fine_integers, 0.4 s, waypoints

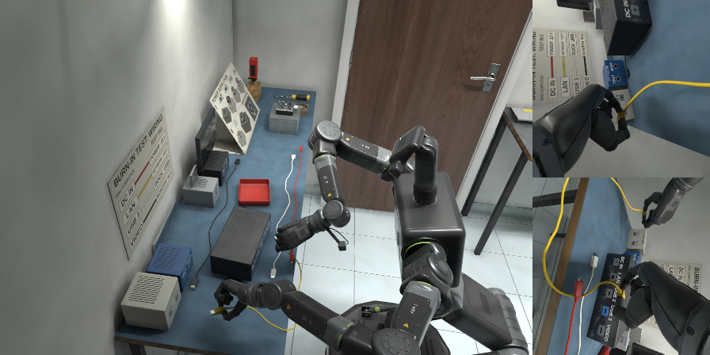R 492 53 90, 59 -43 -69, 58 81 0, 4, tips 18 33 107, 20 58 109, 6 45 62, -10 43 56, -22 42 51. L 627 344 92, 62 37 -69, -51 86 0, 4, tips 18 -33 106, 18 -59 108, 6 -45 62, -10 -43 56, -22 -42 51. Base. Camera 415 1005 1112, 11 -78 -62, -99 -15 2
49153,5256,8993,7207,22378,-3123,357,1785,3301,10692,1979,5796,10895,642,4521,6242,-980,4300,5599,-2188,4221,5071,62748,34449,9235,-6231,22632,2692,371,1756,-3314,10627,1850,-5864,10817,642,-4506,6214,-1050,-4292,5560,-2219,-4223,5083,0,0,0

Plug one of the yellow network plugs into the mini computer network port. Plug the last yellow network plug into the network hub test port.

49531,7804,9733,3884,23098,-1716,0,1958,4581,9996,2115,4506,10095,644,4519,6251,-1080,4300,5500,-2158,4212,5042,67359,27740,10014,-2744,23216,1127,0,1966,-5200,9435,2321,-3857,9314,640,-4509,6206,-1069,-4312,5516,-2179,-4225,5098,3,-1,-1
